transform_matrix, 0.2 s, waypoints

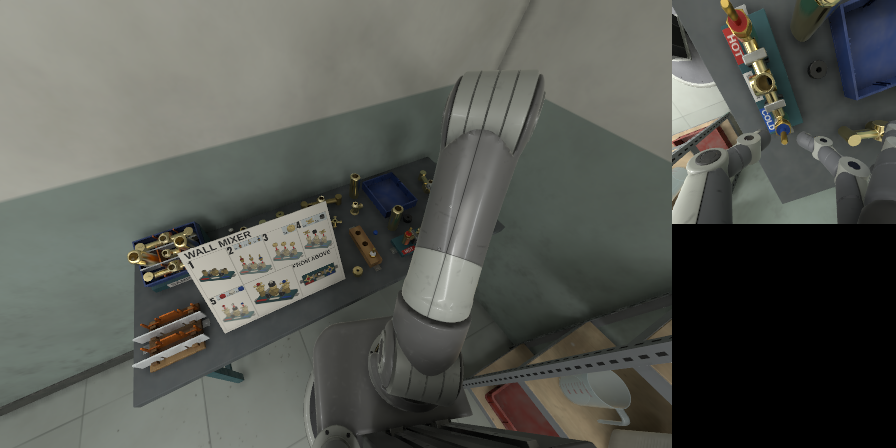R 520 -319 123, 6 -1 -100, 99 -9 6, 34, tips 0 -30 176, 30 125 157, 0 28 178, -30 125 157. Camera 13 147 819, 59 -8 -80, -13 -99 0
matrix: 0.087 0.994 0.062 0.520 0.996 -0.087 -0.006 -0.319 -0.001 0.062 -0.998 0.123; gripper: 0.034; thumb: 0.000 -0.030 0.176; index: 0.030 0.125 0.157; middle: 0.000 0.028 0.178; ring: -0.030 0.125 0.157

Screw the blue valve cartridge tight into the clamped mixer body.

matrix: -0.052 0.997 0.053 0.520 0.999 0.052 0.003 -0.319 0.000 0.053 -0.999 0.120; thumb: 0.000 -0.030 0.175; index: 0.030 0.124 0.158
